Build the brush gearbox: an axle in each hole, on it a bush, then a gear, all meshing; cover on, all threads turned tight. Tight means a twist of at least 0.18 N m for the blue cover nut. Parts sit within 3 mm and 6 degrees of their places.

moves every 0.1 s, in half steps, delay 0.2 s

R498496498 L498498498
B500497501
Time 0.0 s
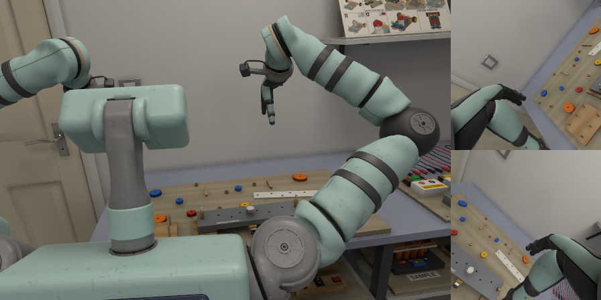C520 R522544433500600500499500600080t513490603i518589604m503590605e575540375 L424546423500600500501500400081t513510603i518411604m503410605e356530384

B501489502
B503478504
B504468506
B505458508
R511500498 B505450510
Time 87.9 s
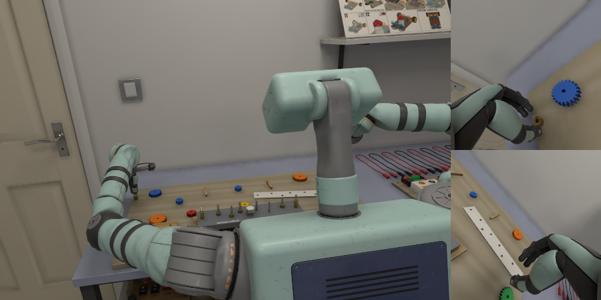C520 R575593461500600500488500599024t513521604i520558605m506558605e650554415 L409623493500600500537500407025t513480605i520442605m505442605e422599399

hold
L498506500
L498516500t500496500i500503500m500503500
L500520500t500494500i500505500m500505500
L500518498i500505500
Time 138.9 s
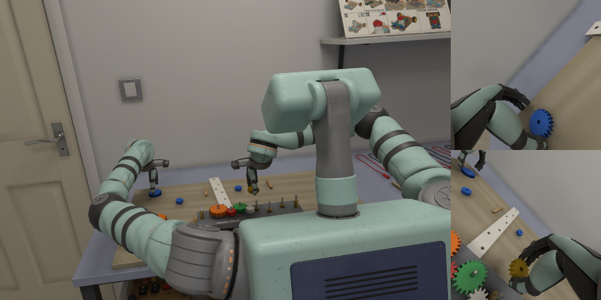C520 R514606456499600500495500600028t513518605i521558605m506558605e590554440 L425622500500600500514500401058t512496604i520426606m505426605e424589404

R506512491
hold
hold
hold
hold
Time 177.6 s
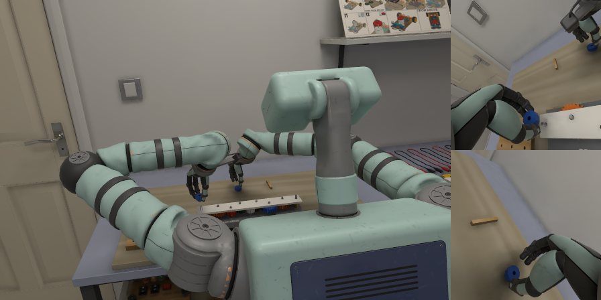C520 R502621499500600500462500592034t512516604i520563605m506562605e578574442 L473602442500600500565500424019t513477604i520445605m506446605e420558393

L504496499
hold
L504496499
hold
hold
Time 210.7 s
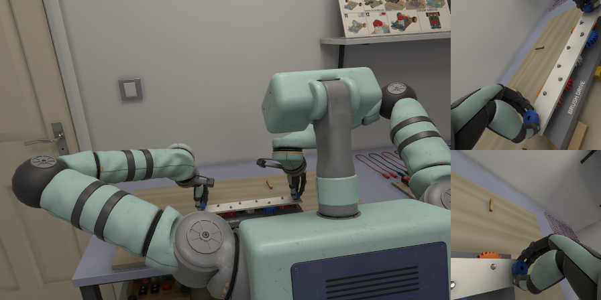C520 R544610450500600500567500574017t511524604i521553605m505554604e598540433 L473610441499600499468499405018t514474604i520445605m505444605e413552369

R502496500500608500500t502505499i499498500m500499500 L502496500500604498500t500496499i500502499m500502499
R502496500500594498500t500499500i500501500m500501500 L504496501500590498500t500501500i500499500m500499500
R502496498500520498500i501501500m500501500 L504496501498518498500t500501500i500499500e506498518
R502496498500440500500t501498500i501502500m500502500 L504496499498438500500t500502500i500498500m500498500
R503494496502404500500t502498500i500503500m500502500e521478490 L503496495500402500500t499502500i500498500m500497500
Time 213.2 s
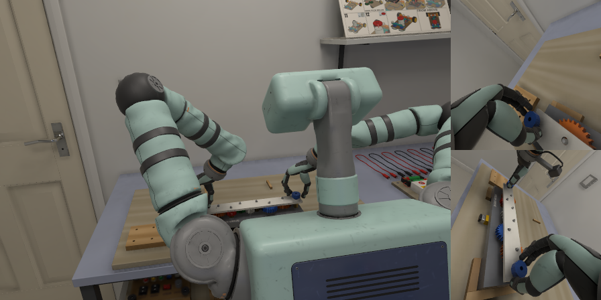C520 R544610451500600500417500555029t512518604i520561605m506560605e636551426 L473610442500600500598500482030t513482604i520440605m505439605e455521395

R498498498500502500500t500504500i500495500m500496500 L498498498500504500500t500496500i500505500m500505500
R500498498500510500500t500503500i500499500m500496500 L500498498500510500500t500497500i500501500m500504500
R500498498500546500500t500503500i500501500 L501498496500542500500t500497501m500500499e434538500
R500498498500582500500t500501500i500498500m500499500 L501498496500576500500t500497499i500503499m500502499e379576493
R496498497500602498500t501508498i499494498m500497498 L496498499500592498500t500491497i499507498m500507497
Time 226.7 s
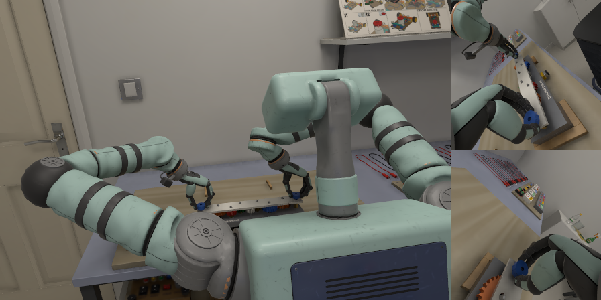C520 R544610450500600500600500490016t508525603i519554604m505554604e588545435 L473610442500600500405500470018t513476604i520447605m505446605e414554375

Lt497481493
hold
R502496498500506502500 L502496500502504500500
R502496498500522502500e500516508 L502496500500522500500
R502496498500540500500t516520493 L502496498500540500500
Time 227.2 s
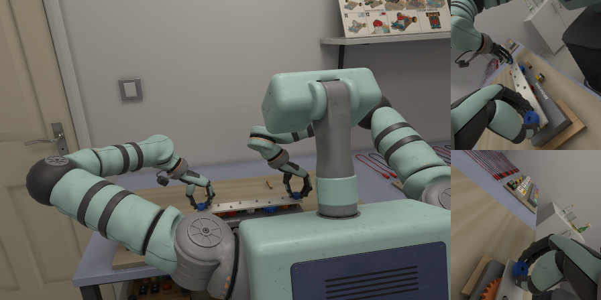C520 R544610450500600500598500482016t507525603i519553604m505554605e588546436 L473610442500600500402500479018t514476604i520446605m505446605e414554377

R502496500500550500500 L502496500500548500500e512516541
R502496498500548500500 L502496500500546502500e505542544
R502496498500530500500 L502496498500530500500t495481493
Le501518515
hold
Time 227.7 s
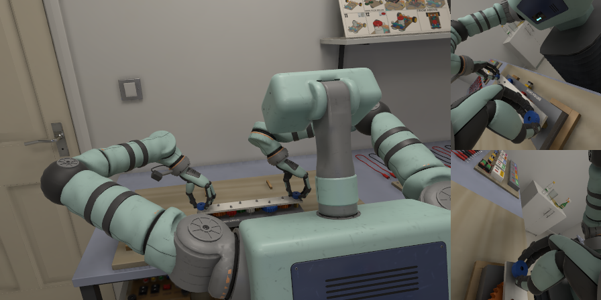C520 R544610451500600500586500450017t507525603i520554604m505554605e590551438 L473610442500600500401500513017t515476604i520446605m505446604e416558385

hold
hold
Rt508519493m500489495 Lt492481493m500507497
Lt496490497i500506498m500504499
L502496498502498500500t501500500i500501500m500501500
L502496498502476500500t500501500i500499500m500499500
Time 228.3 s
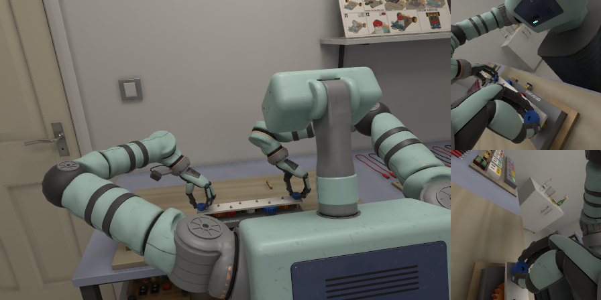C520 R544610451500600500585500448017t514525604i520554604m504555605e590551439 L473610442500600500401500515018t515476604i520446605m505446604e415560385

L502496498500440502500t499501500i499498500m500498500
L502496498500416502500t499501500i499498500m500498500
Rt506519493 L502496498500406500500t499502500i500498500m500497500
L503496496500404498500t500504500i500497500m500497500
L503496496500404498500
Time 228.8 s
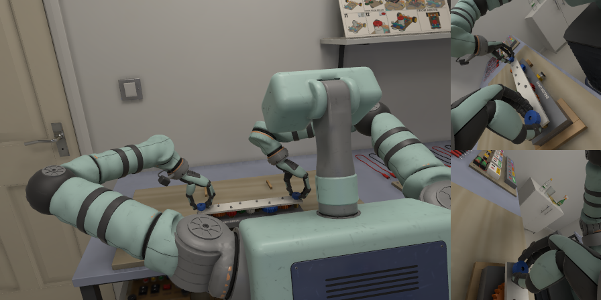C520 R544610451500600500585500448017t514525604i520554604m504555605e590551439 L473610442499600500406499467023t515479604i519443606m505444605e412559378

L502496498502404500500
L502496498502402500500t499501500i500499500m500499500
L502494498502424498500t498495500i501506499m500504500
L502494500
Rt505519494 Li500505500m500504500
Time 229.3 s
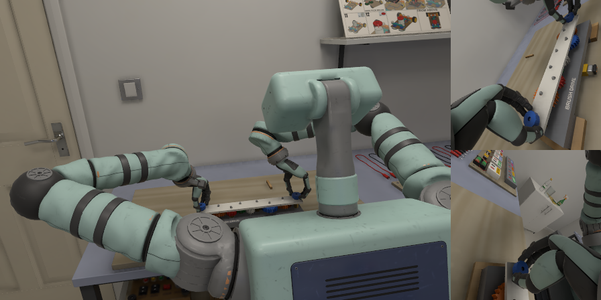C520 R544610451500600500585500448017t513525604i520554604m504555605e590551439 L474610442500600500466500406029t515482604i519440606m505441605e411557370

Lt499500500i500499500m500499500
L500498498500502500500t500494498i499501499m500501499
L502498498500504500500t500485496i499505498m500505498
L502496498500512502500t501478493i499509497m500509496
L502496500500526502500m500508497
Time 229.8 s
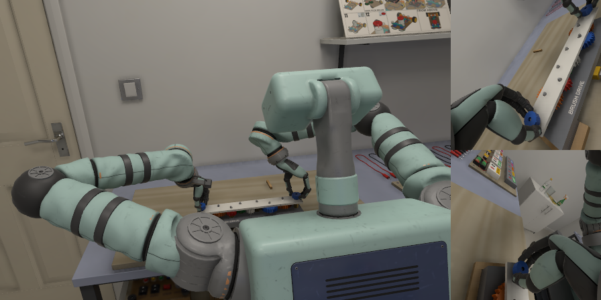C520 R544610451500600500585500448017t512525604i520554604m504555605e590551439 L474610442500600500473500404021t514479604i520445605m505445604e411556371

L502496500500538500500i499509498
Rt504518493 L502494498500546498500
L504494499500538498500
L504496499i498511497
hold
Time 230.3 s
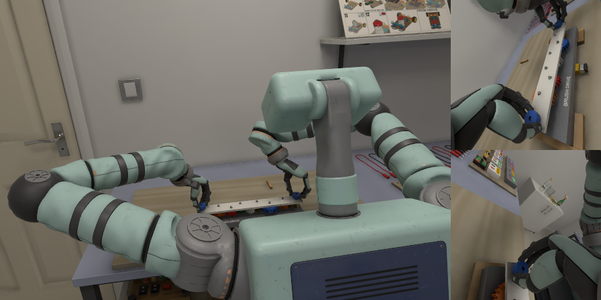C520 R544610451500600500585500448017t512525604i520554604m504556605e590551439 L473610442500600500446500416018t517476604i520445605m505447604e411557369

Lt495481493
hold
L505496497500512502500
L505496497500532502500
L505496497500546500500t493481493m500505498e505498515
L505496497500550500500
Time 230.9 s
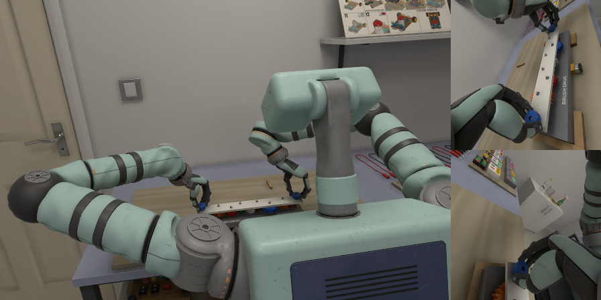C520 R544610451500600500585500448017t512525604i520554604m504556605e590551439 L473610442500600500440500420018t518476604i519445605m505448604e411558369

Rt503517494m501488495 L504496499500540500500
hold
L505496497500506500500t491481493i500511496
hold
hold
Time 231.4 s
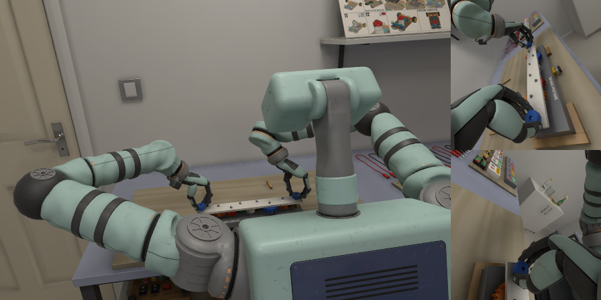C520 R544610451500600500585500448017t511525604i520554604m505556605e590551439 L473610443500600500417500444017t518476604i519445605m504449604e411558372

L505496497500522500500
L505496497500542500500t490481493i498510497
L505496497500548500500
L505496497500546500500t489482493
L505496497500530500500
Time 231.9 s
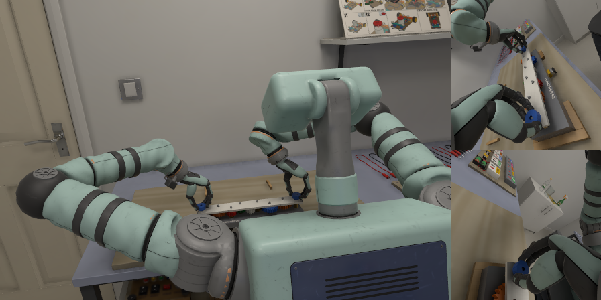C520 R544610451500600500585500448017t511525604i520554604m505556605e590551439 L473610442500600501409501458017t518476604i521445605m504449604e411558374

L505496497500514502500
hold
hold
L503496496500500500500
hold
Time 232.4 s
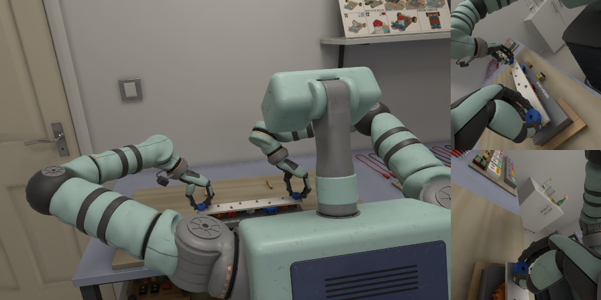C520 R544610451500600500585500448017t511525604i520554604m505556605e590551439 L473610443500600501402500478017t518476604i520445605m504449604e412559378

hold
hold
R502496498500490500500t502515495i499493498m500489495 L505496497498492502500t490484495i499510497m501503499
R502496498500480500500t501506498i499497499m500495498 L505496497498482500500t495493499i500504499m501501500
R503494496500484500500t500499500i500501500m499500500 L505496497500486500500t501500500i500499500m500499500
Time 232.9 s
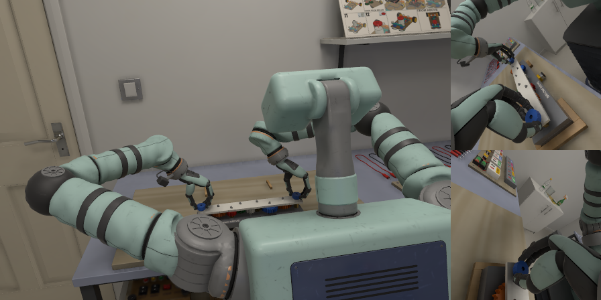C520 R544610451500600500586500449017t511525604i520554604m505556605e590551439 L473610443500600501403500477017t518476604i520445605m504449604e412559377

R503492496500490500500i500501500m500501500 L503492496500492502500t500501500
R502474498502488500500t499499500i500502500m500502500 L503474496500488500500t500501499i500498500m500498500
R505450497502482500500t500498500i500502500m500502500 L503452495500480500500t499502500i500498500m500497500
R512428490500472500500t500495500i500505500m500504500 L494428489500472500500t499504500i500495500m500495500
R524414485500466500500t501491500i500509500m500507500 L483412482500466500500t497508500i500492500m500489501
